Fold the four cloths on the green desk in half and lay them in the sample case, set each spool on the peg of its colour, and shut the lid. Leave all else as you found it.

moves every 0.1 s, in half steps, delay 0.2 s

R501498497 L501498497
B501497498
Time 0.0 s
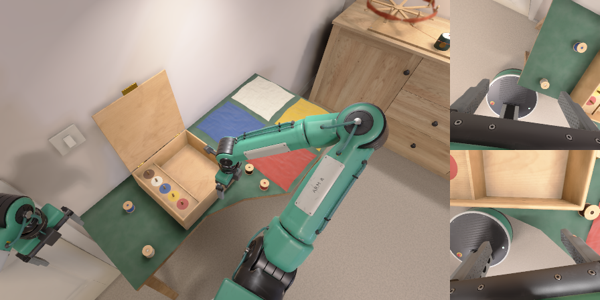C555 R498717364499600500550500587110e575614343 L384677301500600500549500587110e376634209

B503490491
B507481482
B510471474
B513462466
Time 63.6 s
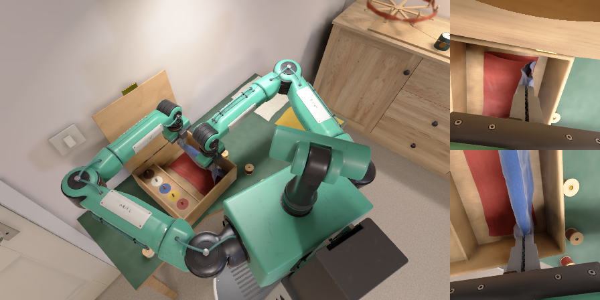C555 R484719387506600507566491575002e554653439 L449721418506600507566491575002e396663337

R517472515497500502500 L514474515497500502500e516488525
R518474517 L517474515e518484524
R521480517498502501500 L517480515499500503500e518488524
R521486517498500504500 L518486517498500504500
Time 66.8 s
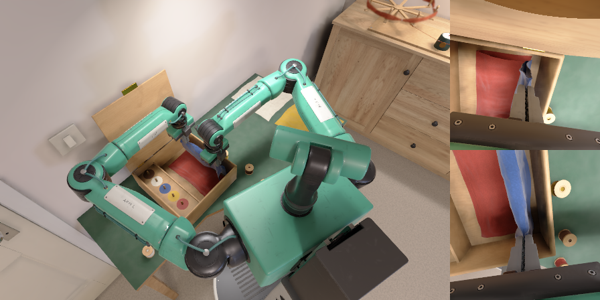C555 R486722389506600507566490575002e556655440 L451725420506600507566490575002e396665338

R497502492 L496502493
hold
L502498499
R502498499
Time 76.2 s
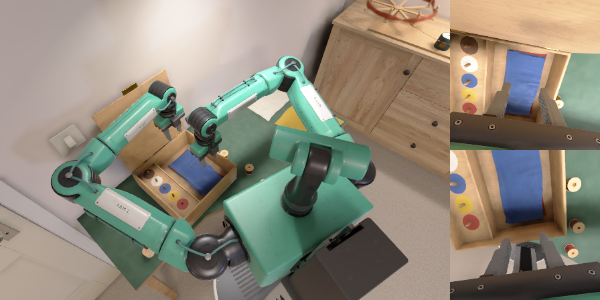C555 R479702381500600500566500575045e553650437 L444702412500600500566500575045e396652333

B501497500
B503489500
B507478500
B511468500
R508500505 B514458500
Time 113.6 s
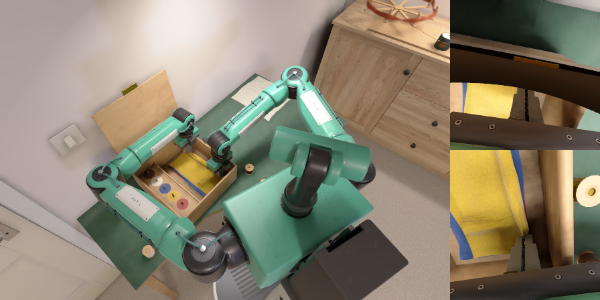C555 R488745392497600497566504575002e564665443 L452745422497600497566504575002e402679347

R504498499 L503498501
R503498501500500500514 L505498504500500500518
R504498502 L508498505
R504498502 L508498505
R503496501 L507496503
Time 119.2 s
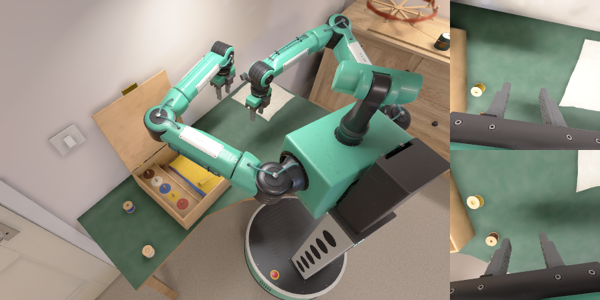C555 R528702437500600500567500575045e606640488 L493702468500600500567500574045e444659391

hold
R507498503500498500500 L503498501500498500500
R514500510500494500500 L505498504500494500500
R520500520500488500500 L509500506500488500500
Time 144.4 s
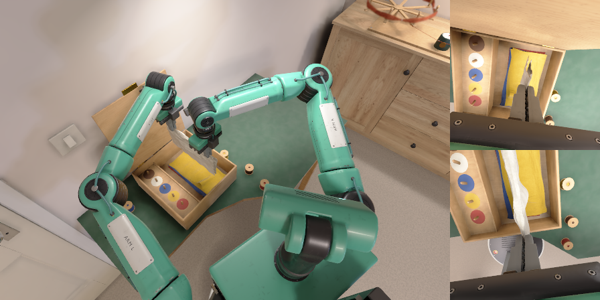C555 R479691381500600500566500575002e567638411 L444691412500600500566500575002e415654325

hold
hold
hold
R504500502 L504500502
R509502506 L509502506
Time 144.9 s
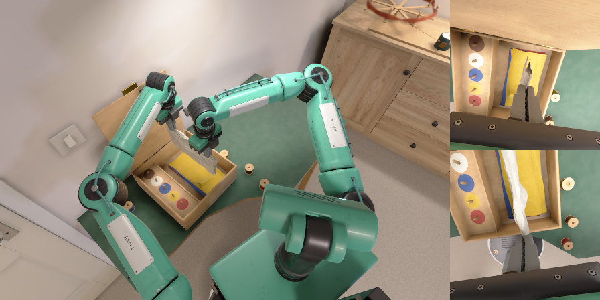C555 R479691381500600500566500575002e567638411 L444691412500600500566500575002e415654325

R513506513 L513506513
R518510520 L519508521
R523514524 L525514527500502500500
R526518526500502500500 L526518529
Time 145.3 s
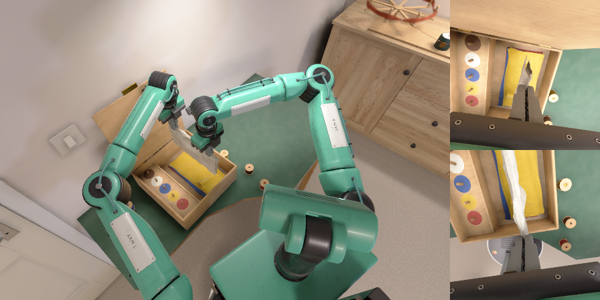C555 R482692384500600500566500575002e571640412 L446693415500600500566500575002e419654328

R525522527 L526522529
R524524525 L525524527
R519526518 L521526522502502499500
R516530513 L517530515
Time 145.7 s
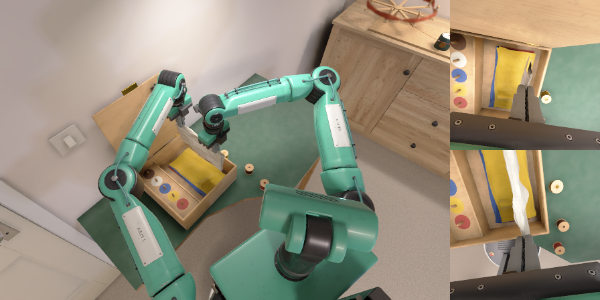C555 R488698391500600500567500575002e577644414 L452699423500600500567500575002e427657334

R512536511501502497500e508514505 L511536510
R511540510 L508540509503500498500
R509540506502500499500 L507544507
R508544505503500498500 L509546506503500498500
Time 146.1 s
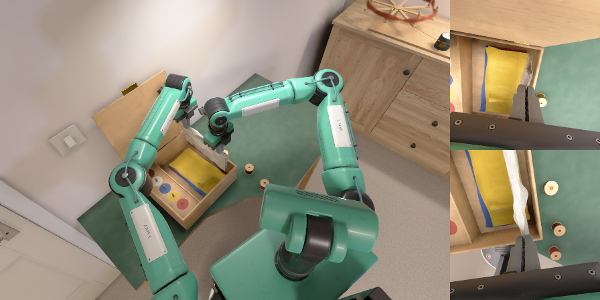C555 R490705394501600500567499574002e580648415 L455706426501600501567499574002e429661336

R507542503 L508542505
R504534502502500499500 L504536502503500498500
R501526497503500498500 L499526498
R496518493 L495516492503500498500
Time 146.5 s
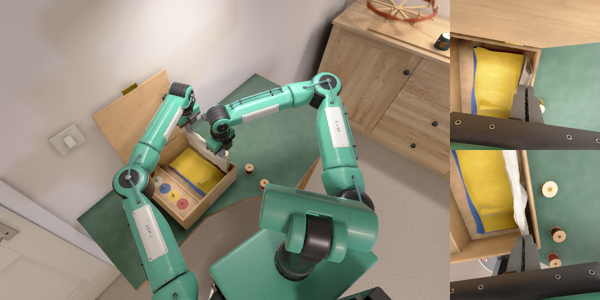C555 R492715395502600502567497574002e581652416 L457716427502600502567497574002e429667337

R491514487503500498500 L490510485503500498500
R486512483 L485508481503500498500
R483510478502500496500 L482508480
R483510478e465498497 L481508479503500498500
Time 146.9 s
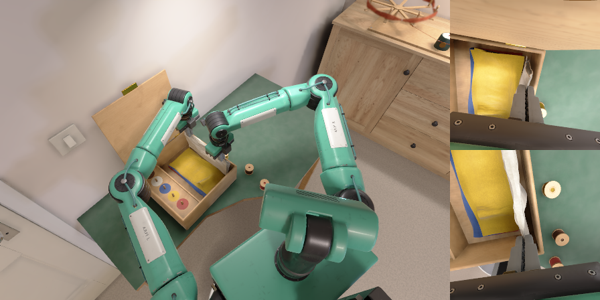C555 R490719393503600504567495574002e577653417 L455720425504600504567494574002e425669334

R483512478503500498500 L481510479
R484512479 L481512479502500496500
R484514479502500499500 L485514481
R485514481501500497500 L484512482503500498500
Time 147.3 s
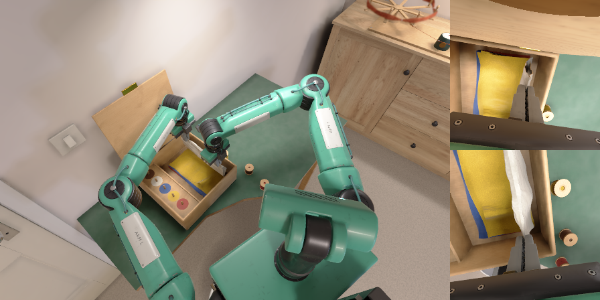C555 R486722389505600506567492574002e570653416 L451722421505600506567492574002e418671329

R486512483502500496500 L485510484
R490508485 L488508486502500499500
R494506487 L492504488
R497504492 L496502493
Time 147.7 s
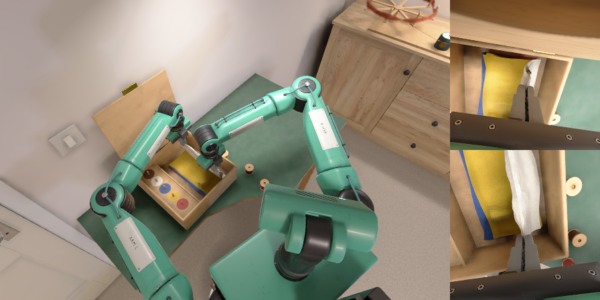C555 R483725386507599507567490574002e564654415 L448725418507599508567490574002e413673326

L498500497
hold
R501498497
hold
L499498498502500499500
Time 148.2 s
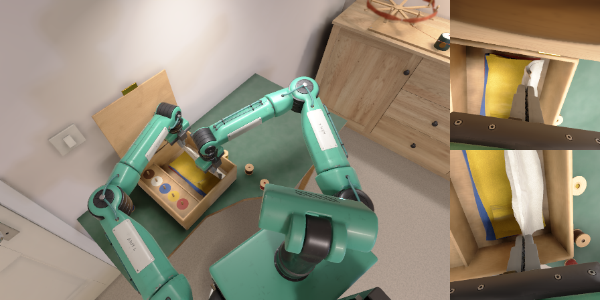C555 R482725385507600507567490574002e563655415 L447726417507599507567490574002e412673325

R498502494502500499500 L497502495
R495506492 L495506492
R490514485 L488512486
R485518481 L485518484502500499500
R484522479502500499500 L484520482
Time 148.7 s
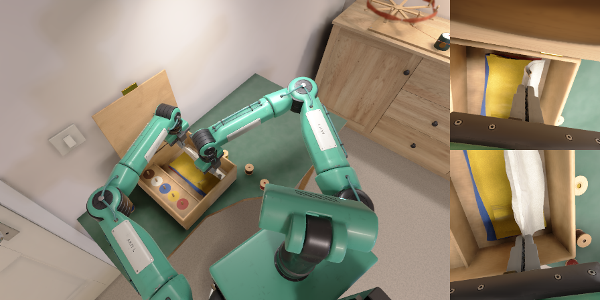C555 R481727384507599508567489574002e561655415 L446728415507599508567489574002e411674323

R484522479 L482520480
R485522481502500499500e470508494 L485522481502500499500
R487524480 L485524481
R486524478502500499500 L485524481502500499500
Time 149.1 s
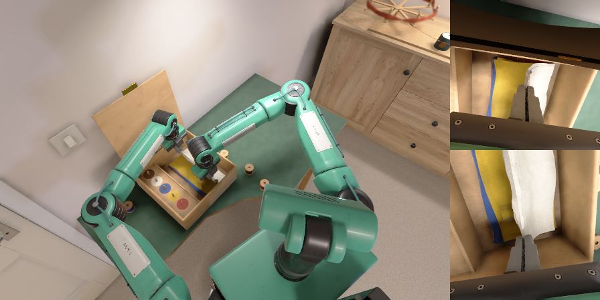C555 R477732380508599509567488574002e555657414 L443732412508599509566488574002e406677319

R484524479 L484522482503500498500
R485524481502500499500 L484522482
R488526482 L485524484
R489526483 L488524486
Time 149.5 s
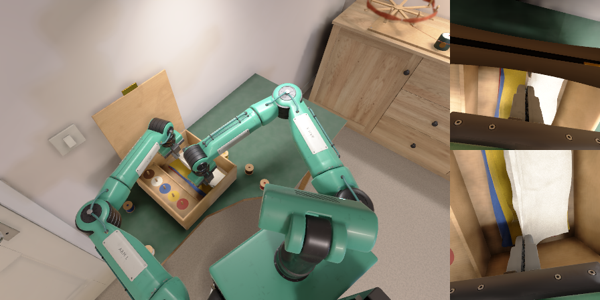C555 R473738376509599510566487574002e548660412 L439738407509599510566486574002e402681315

R489524483 L490522488
R492518488 L492518491
R496512491 L496512493
L498504497
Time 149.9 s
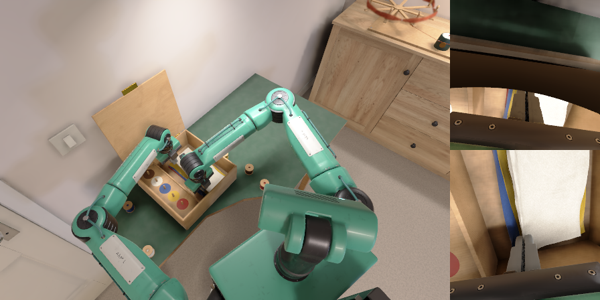C555 R471743373509599510566486574002e544664411 L436743405509599510566486574002e400683312

R501500497
hold
hold
R499498496501500497512 L499496498501500502512
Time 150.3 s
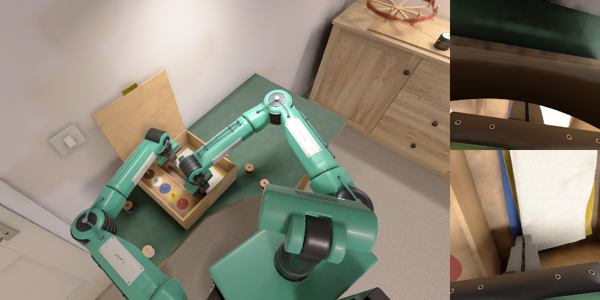C555 R470745372509599510566487574002e543664411 L436745404510599510566486574002e400684311

R498498494501500497520 L497496495501500502520
R496498493500500500500 L495498492
R496498493 L495498492
R497496495 L498496494
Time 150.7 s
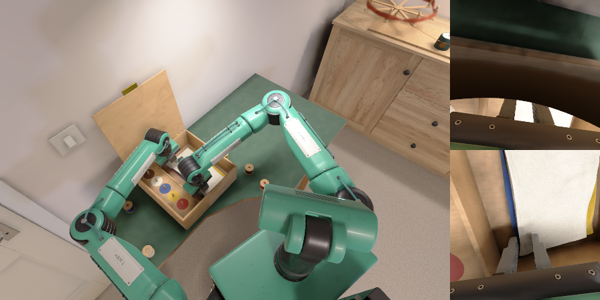C555 R470745371510599510566486574022e542665410 L435745403509599510566486574022e399684311

R499494496 L499494496
R499490496498500504500 L499490496497500502500
R497484495494500506500 L497484495495500503500
R497478495494500506500e512492504 L498478494494500506500
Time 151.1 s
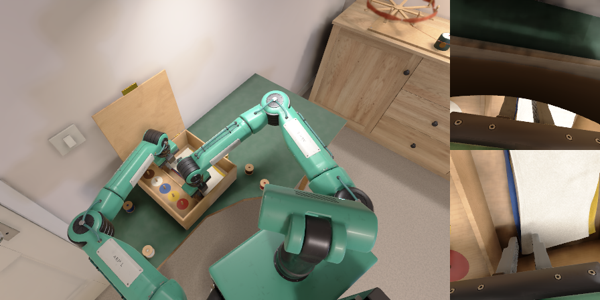C555 R469744370509599510566487574022e542664410 L434744402508599509566487574022e399683310

R497470495494500506500e515486505 L497472492493500507500
R501458497493500507500 L499458496493500507500
R503446501493500507506 L502444499494500506506
R508434505493500504500 L508434505494500506500
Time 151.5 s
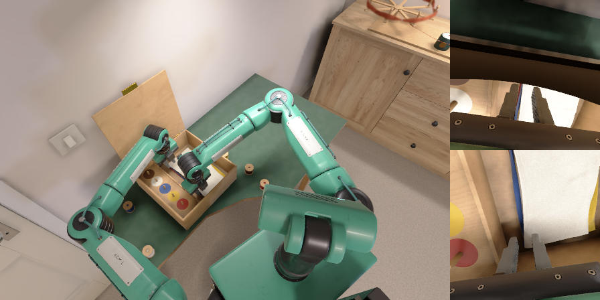C555 R468737370504600505567494574022e546662411 L433737402504600504567494574022e400678312

R510424508493500504507 L513422508493500507507
R517418515e537464505 L517416515
R521412522498500501507e540454503 L522410519498500501507
R524414525 L520414516
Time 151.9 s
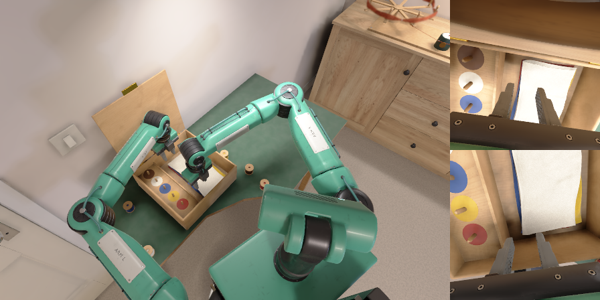C555 R470721372500600500567500574035e553655413 L435721404500600500567500574035e404669317

R524420525500500500503 L517420515500500500503
R523434524 L515434516
R520450520 L513450513
R513468513 L510470508
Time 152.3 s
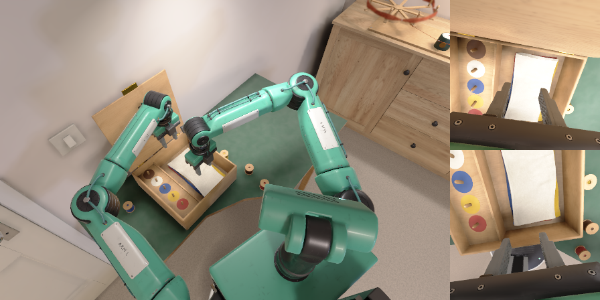C555 R475704378500600500567501575045e562647413 L439704408500600500567500574045e409661321

R506484506 L504482502
R503494501 L502492499
hold
hold
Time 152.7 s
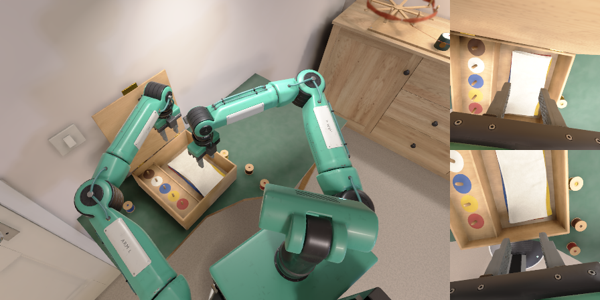C555 R477700380500600500567500574045e564646413 L440699410500600500567500574045e411658322

hold
hold
hold
R501500497
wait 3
R509498496 L498498489
R519498497 L491498479500500500503
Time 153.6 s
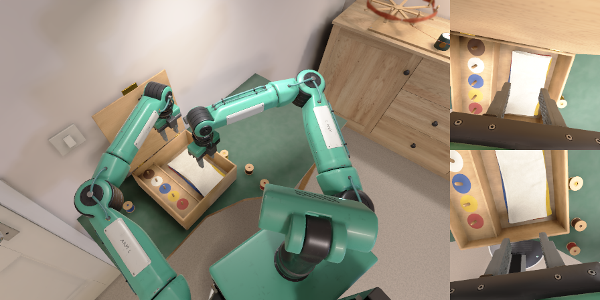C555 R477700380500600500567500574045e564646413 L440700410500600500567500574045e411658322

R533498495 L483498466
R544502495500500500503 L475500454500500500504
R553504494 L468504444
R561506494e555502504 L464508438
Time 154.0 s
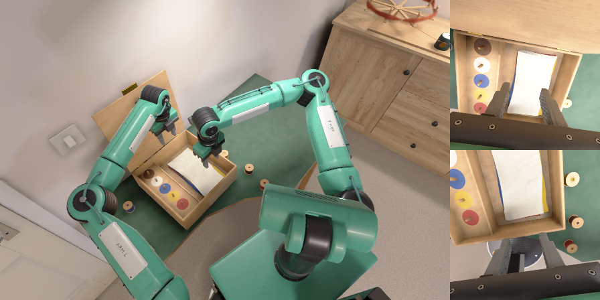C555 R484700379500600500567500575048e571646414 L437700403500600500567500574049e405659317

R565510493 L461512437
R563512494502502499504 L461512440500500500504
R562516496 L459516441
R559518495 L458518444
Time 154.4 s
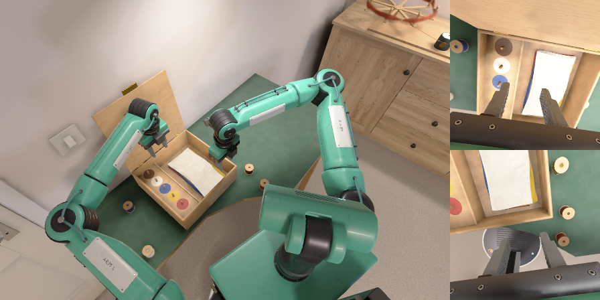C555 R499703378500600500567500574052e584647415 L428703388500600501567500574053e395661304

R557518496 L458520446e470510450
R555518497500500500503 L460520450500500500503e473510451
R554520498 L458520451e474512450
R551524498 L459524452
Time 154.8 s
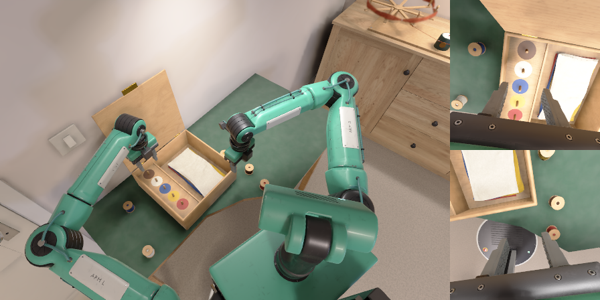C555 R511707378500600500567500574055e596651415 L419707378500600501567500574056e387664291

R548528497 L457528456
R549532499499500498503 L455534457
R548538500 L455538460
R545542499 L457540464500500500503
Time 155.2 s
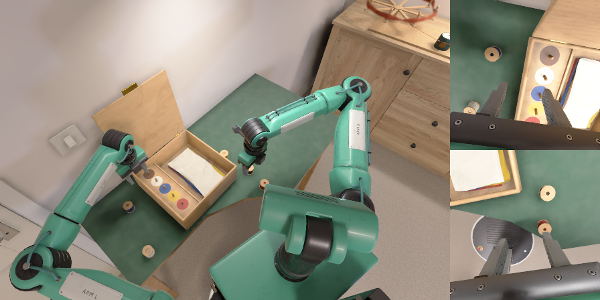C555 R522714378500600500567500574058e608656414 L410714368500600501567500574056e382668279

R544546498 L454546466
R539548498e538526489 L456546469500500500504
R533544500e534522490 L461544473
R529538500e532520491 L465536480
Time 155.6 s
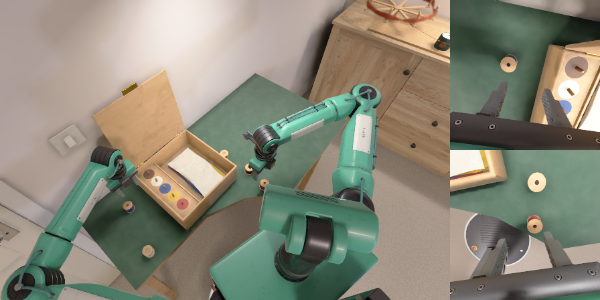C555 R531724379500600500567500574058e618662411 L400724360500600500567499574056e380673270

R522528500 L476528485
R512516500 L487516492
R506508498 L492506495
hold
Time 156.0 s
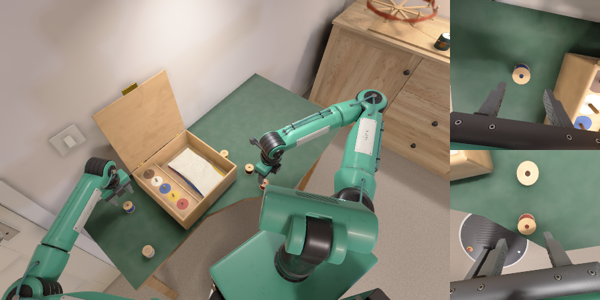C555 R536731379500600500567500574058e623666410 L394731357500600500567499574060e379676265

hold
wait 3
R500498500 L503498501
hold
hold
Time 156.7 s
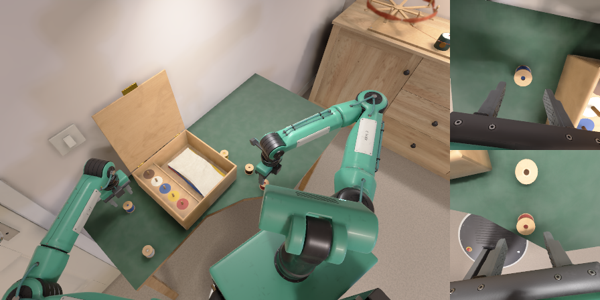C555 R536731379500600500567500574058e623666410 L394731357500600500567500574060e379676265

R502498499
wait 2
R502506499 L501504497
R502514499 L502514496
R502522499 L502524496
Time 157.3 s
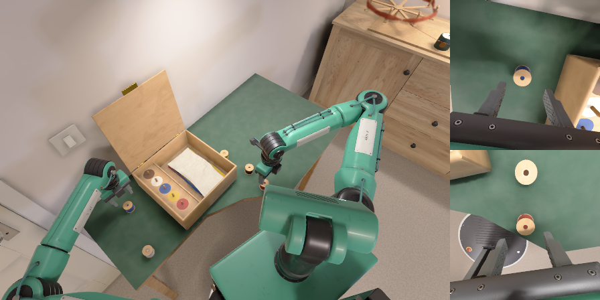C555 R536732379500600500567500574058e623666410 L394732357500600500567500574060e379676265

R499528498 L501530497500500500497
R499532498 L501534497500500500497
R502532499 L501534494e502508506
R502530499 L501534494
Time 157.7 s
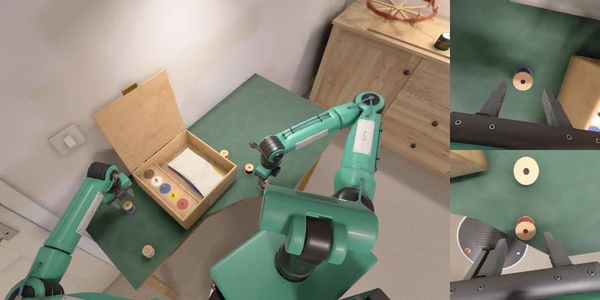C555 R536738379500600500567500574058e622669410 L394738357500600500567500574057e379679265

R502530499 L502532496
R502532499 L501532497
R500530500 L501532497
R500524500 L499526496
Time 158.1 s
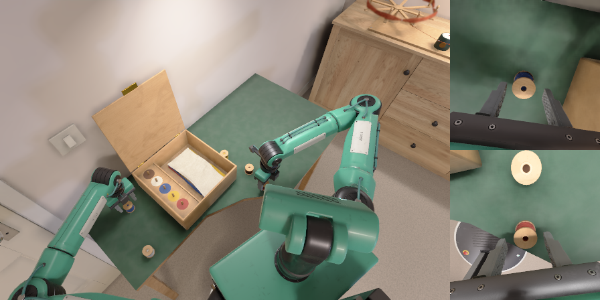C555 R536746380501600500567500574058e621672411 L394747356500600500567500574057e379681265

R502516499 L502518496
L502508496
hold
hold
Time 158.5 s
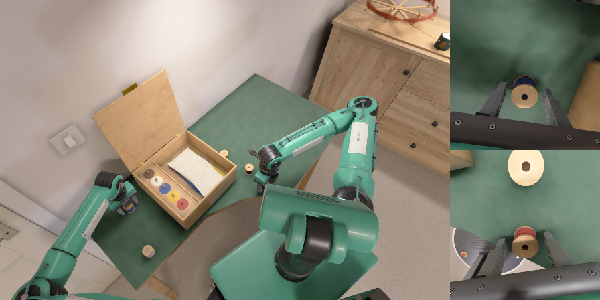C555 R536750380500600500567500574058e621674411 L394751356500600500567500574057e379683265

R501500497500500500494 L500498500500500500494
hold
R502498499500500500494 L502498499500500500494
L501498497500500500494
R502498499501500502494 L501498497500500500494
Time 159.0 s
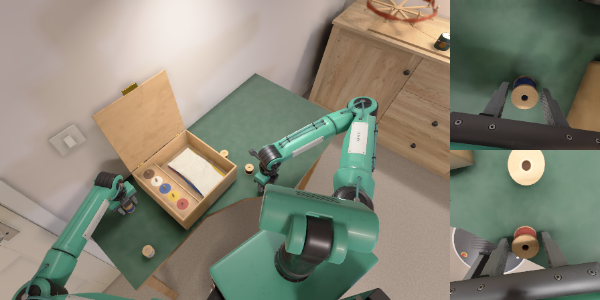C555 R536750380500600500567500574047e621674411 L394751356500600500567500574048e379683265

L502498499500500500494
R501500497500500500494 L502498499500500500494
L502498499500500500494
R500500500500500500494
